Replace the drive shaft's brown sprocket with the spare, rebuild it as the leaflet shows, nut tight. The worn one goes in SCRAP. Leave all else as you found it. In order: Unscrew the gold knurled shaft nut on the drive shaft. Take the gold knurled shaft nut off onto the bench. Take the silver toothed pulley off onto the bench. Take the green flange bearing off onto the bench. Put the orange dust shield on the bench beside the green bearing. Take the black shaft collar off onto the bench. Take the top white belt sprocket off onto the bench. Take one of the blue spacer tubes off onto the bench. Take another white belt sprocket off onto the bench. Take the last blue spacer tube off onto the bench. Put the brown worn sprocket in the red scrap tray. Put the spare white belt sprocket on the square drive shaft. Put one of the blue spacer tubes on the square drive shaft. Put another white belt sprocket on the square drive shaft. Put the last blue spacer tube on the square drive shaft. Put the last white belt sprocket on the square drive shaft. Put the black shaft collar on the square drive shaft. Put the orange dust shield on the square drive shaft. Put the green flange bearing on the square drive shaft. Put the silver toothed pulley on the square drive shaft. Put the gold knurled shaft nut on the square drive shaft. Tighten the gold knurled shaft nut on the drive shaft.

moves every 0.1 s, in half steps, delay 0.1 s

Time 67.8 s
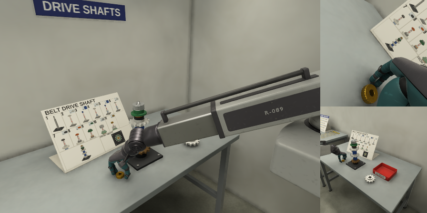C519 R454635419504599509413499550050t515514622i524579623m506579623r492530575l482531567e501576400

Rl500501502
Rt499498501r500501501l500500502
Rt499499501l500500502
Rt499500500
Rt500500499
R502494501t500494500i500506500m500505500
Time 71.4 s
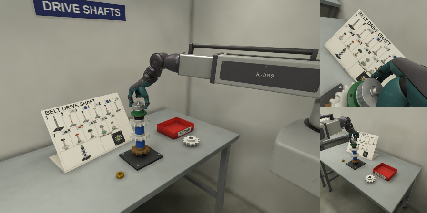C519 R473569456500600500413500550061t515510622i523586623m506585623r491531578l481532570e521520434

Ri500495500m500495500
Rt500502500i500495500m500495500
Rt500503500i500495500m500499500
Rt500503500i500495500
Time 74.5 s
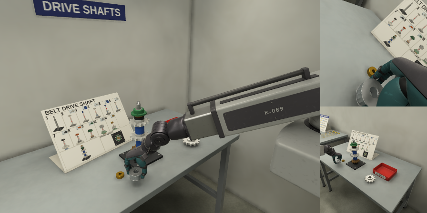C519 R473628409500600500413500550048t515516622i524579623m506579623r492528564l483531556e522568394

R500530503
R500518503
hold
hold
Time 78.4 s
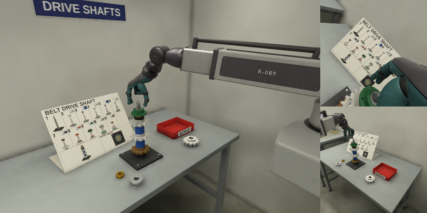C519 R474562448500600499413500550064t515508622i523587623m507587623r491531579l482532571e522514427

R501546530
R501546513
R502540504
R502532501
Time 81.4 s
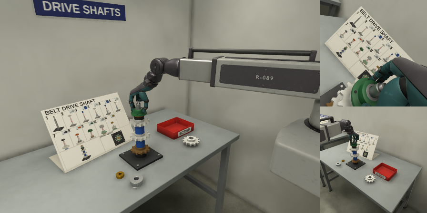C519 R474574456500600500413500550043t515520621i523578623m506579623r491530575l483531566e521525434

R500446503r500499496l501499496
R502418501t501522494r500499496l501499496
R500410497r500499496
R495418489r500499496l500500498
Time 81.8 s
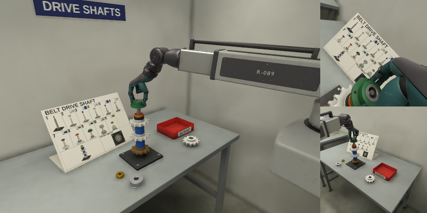C519 R473562456500600500413500550043t515519622i523577623m506578623r492529571l484530561e521516434

R488446469r500499496l500500498
R476484441
R467520418r500500496l500501499
R464546406
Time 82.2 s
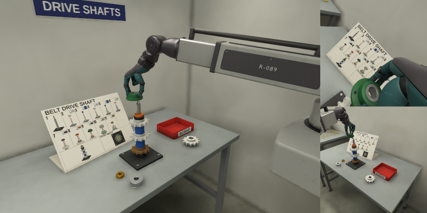C519 R469554446500600500413500550043t515519622i523577623m506578623r492528567l483530558e519507428

R462562405
R464572406
R465578411r500500497l501500500
R469582416
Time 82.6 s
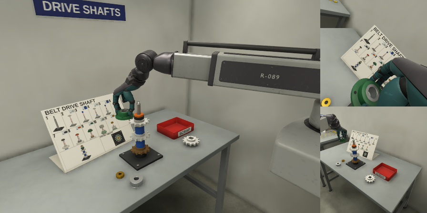C519 R461568426500600500413500550043t515519622i523577623m506578623r492528565l483531557e512518410

R471586420
R471590423
R472596429
R475600435
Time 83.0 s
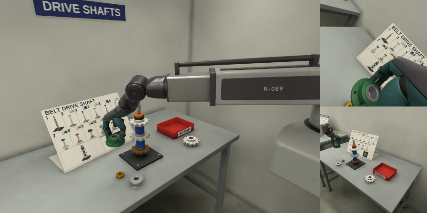C519 R455588408500600500413500550043t515519622i523577623m506578623r492528564l483531556e506534396

R477604442
R480608449
R485608460
R490602473
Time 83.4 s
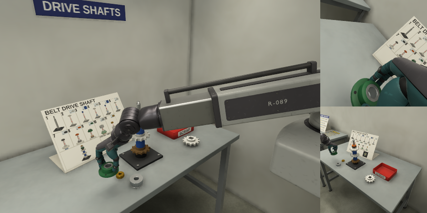C519 R450612396500600500413500550043t515519622i523577623m506578623r492528564l483531556e501553385

R494586484
R499562494
R500542500
R502530501
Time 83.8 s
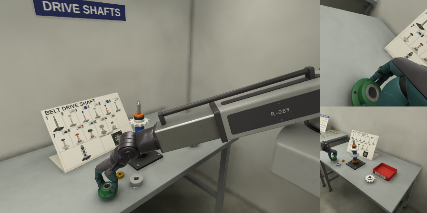C519 R449629392500600500413500550043t515519622i523577623m506578623r492528564l483531556e498570381

R502520501
hold
R500498503
hold
Rt500522494m501487497r500501498
R500502503t500512497i499495499m501493498r500500499
R500500503t500501500i500499500m500499500r500499500l500500501
Rt500499500i500501500m499501500r500499500l500499500
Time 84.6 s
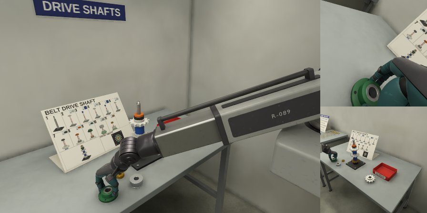C519 R449633392500600500413500550043t515519622i523577623m506578623r492529564l483531556e498574381

Rl500500499
Rt500499500i500501500m500501500l501500500
Ri500501500m500501500r500501500l500501500
Rt500496500i500505500m500505500
Rt500492500i500507500m500508500r500500503l500500505
Rt500492500i500507500r499502506l500500511
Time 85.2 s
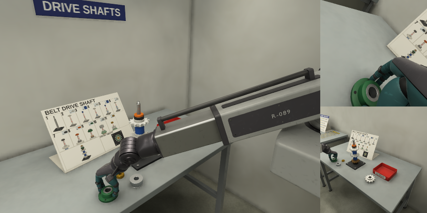C519 R449633392500600500413500550052t515515622i524581623m506582623r492528565l483531556e498574381

Rr499501507l499501508
Rm501501500l500500504
Rr500501503l500501502
Rr500501503l500501503
Rr500501503
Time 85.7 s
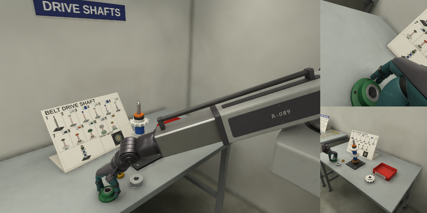C519 R449633392500600500413500550064t515508622i524587623m507587623r492530574l482531565e498574381

Rr500501503
Rr500501503l500501502
Rl500500504
R499490502t500503500i500498500m500497500
R500468503i500499500m500498500l500500502
R503442510t500511499i500496500m500495499r500499497l501500499
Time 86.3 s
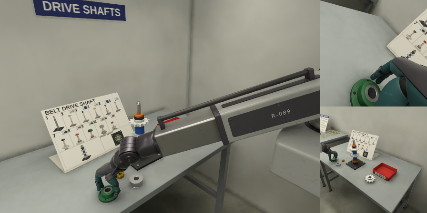C519 R448631392500600500413500550062t515509622i524586623m507586623r492531578l482532570e498573381

R510418527t500501500i500499500m500499500r499500500l500501500
R518404547t500503500i500498500m500497500r500500499
R525398565t501509499i499494500m500493499r500499497l501500498
R527396576t500497500i500500499m500501500r500500501l500500501
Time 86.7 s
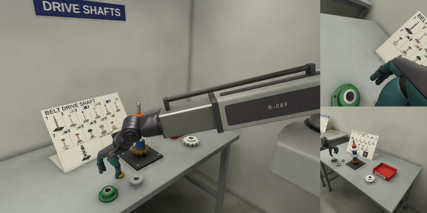C519 R451613399500600500413500550054t515514622i524584623m507583623r491531578l482533570e501560385

R529396580i500501500r500500501
R530398582
R532402586
R532404589
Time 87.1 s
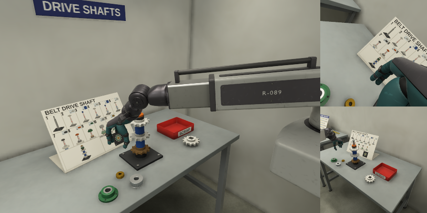C519 R457591416500600500413500550057t515511622i523584623m507584623r492531578l481532570e507541399

R534408590
R534412593
R537416597
R537432600
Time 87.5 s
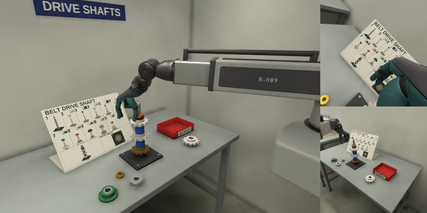C519 R465572435500600499413500550058t515511622i523584623m507584623r492531578l481532570e514524414

R537458597
R531494584
R523534561
R513560536
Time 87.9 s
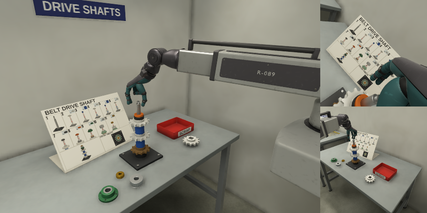C519 R472566454500600499413500550058t515511622i523584623m507584623r492531578l481532570e519517430

R507560517
R504546505
R502536501
R502526501
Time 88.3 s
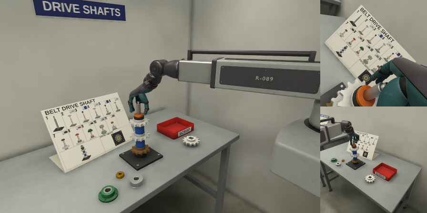C519 R473577457500600500413500550058t515511622i523584623m507584623r492531578l481532570e521526434

hold
R502502501
hold
hold
Rt500503500i500499500m500497500
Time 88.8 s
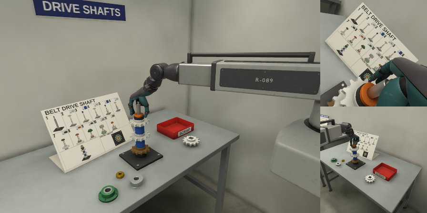C519 R473580456500600500413500550058t515511622i523584623m507584623r492531578l481532570e521529434

Rt500505500i500497500m500495500
hold
Ri500497500m500495500
Ri500497500m500495500
Rt500501500i500497500m500495500
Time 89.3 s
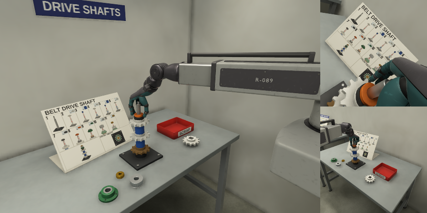C519 R473580456500600500413500550050t515515622i523581623m507579623r492531578l481532570e521529434

Rt500502500i500497500m500495500
Rt500502500i500496500m500495500
Rt500503500i500495500m500495500
Rt500503500i500494500m500501500
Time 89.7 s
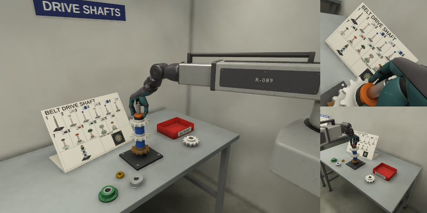C519 R473580456500600500413500550043t515517622i523577623m506574623r492531578l481532570e521529434

Rt500504500i500493500m500501500
Rt500499500i500493500
Rt500507499i500495499m500495499r500500499l501500500
Rt501515497i499492499m499491498r500499496l502499496
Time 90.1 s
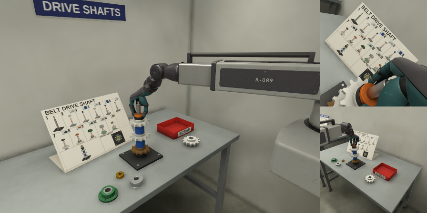C519 R473579456500600500413500550040t515518622i524572624m507574623r492531578l481532570e521529434

R500492503t502520495i499490498m499489497
R500472503t501516496i499491498m500492498r500499496
R500448503t501517496i499490498m500490498r500499496l502499496
R500424503r500499496
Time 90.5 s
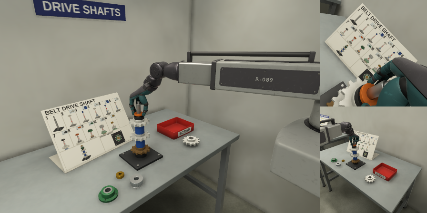C519 R473577457500600500413500550036t515520622i524571623m506572623r492530575l483531566e521527434

R498414499r500499496l501499496
R497424493t502519495i498490498m500490497r500499496l501499496
R491452474t502520494i498489498r500499496
R479490446t502523494i498488498m500489496r500499496l500500497
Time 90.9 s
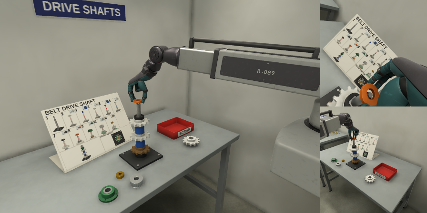C519 R473561456500600500413500550036t515520622i524571623m506571623r492529571l484530562e520513433

R468524424t502524493m500488496r500499496
R464550408i499487498r500499496
R463562403r500500496l500501499
R463570403
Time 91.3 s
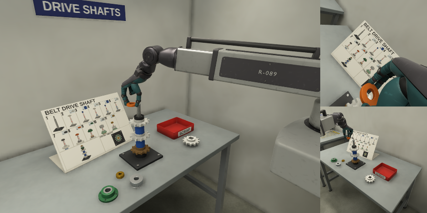C519 R467564440500600500413500550036t515520622i524571623m506571623r492528567l483530558e516516420

R464576406
R464580409
R465584414
R467588418r500501498l501500500
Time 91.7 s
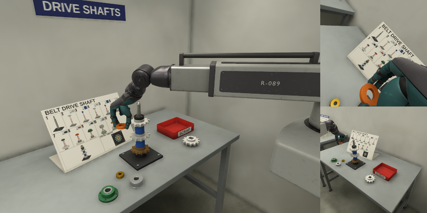C519 R459580419500600500413500550036t515520622i524570623m507571623r492528565l483531557e509529403

R470592422
R472596426
R475600435
R481602447
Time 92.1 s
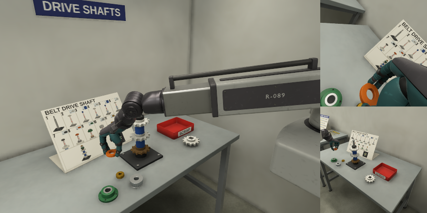C519 R452600402500600500413500550036t515520622i524570623m507571623r492529564l483531557e502546389

R487592464
R492572480
R497546493
hold
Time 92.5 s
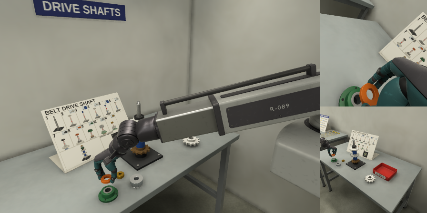C519 R448620393500600500413500550036t515520622i524570623m507571623r493529564l483531557e498563382

R500502503
R500498503t503524493
hold
R500506503
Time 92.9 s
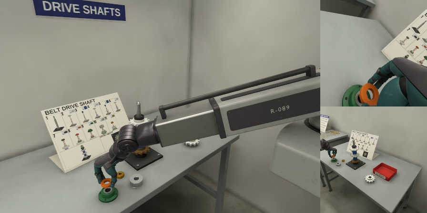C519 R448622393500600500413500550036t515520622i524570623m507571623r492529564l483531557e498565382

R500522503
R500534503
R500534503
R500524503
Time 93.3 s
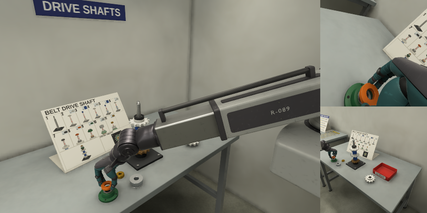C519 R448626393500600500413500550036t516520622i524570623m507571623r492529564l483531557e498568382

hold
hold
Rt502520495i498489498m500490497
Rt501508499i499496500m500496499r500500499
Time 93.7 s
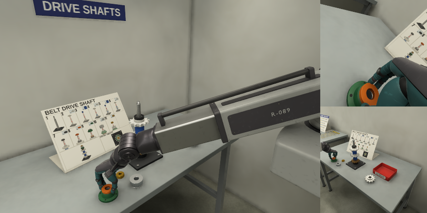C519 R448629393500600500413500550036t516520622i524570623m507571623r493529564l483531557e498571382

Rt500499500i500501500m500501500r500501500
Rr499500500
Ri500501500m500501500r499500500
Rt500500499i500501500m500502500r500500499
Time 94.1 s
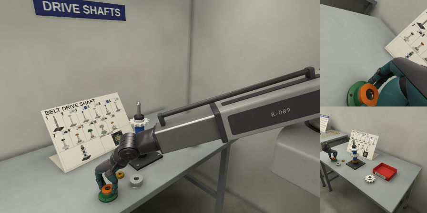C519 R448629393500600500413500550039t516517622i524571623m507572623r493529565l483531557e498571382

Rt500498500i500503500m500504500r500500499
Rt500495500i500508499m500508500r500500503l500500502
Rt499492500i499514499m500512500r499501507l500500505
Ri499513499r499501506l499501510
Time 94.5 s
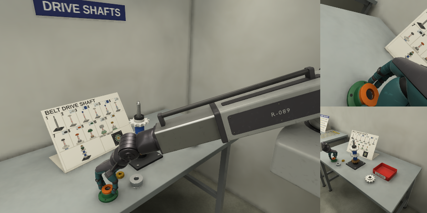C519 R448629393500600500413500550045t516515622i524575623m507576623r492529565l483531557e498571382

Rt499497500i499506500m500505500l499501506
Rt499501500i500500501m500501500r500501503
Rr500501503l500501502
Rt500501500i500498500l500501503
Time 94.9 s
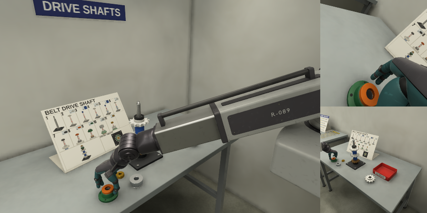C519 R448629393500600500413500550060t515510622i523586623m507585623r492530572l482531564e498571382

Rr500501504l500501505
Rl500501505
hold
R499498502t500498500i500502500m500501500
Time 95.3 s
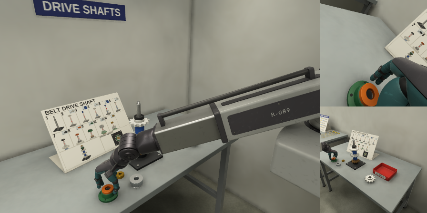C519 R448629393500600500413500550058t515511622i524584623m507585623r492531577l482532569e498571382

R499480502
R502458504
R507432517
R512412535
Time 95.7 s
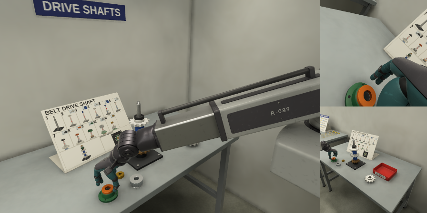C519 R448625393500600500413500550061t515509622i524586623m507585623r492532578l482533570e498567382

R519402553
R525398565
R528398571
R527400573
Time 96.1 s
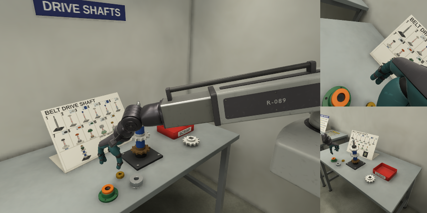C519 R452605403500600500413500550062t515509622i524586623m507586623r492532578l482533570e503550390

R527402576
R530404578
R531406581
R531410584
